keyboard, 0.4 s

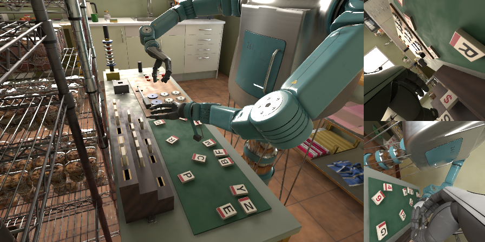R -84 320 836, -12 84 -53, 78 -25 -58, 38, tips 15 20 124, 21 74 126, 4 73 125. L -95 392 668, -99 13 -10, 8 -14 -99, 39, tips 15 -20 124, 21 -73 125, 4 -74 126. Base. Camera 501, 1 53 85, 100 -3 0

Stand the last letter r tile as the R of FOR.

R> d5 f10 s8 k6 q2 l2 L> d19 r9 s2 k7 e14 l2
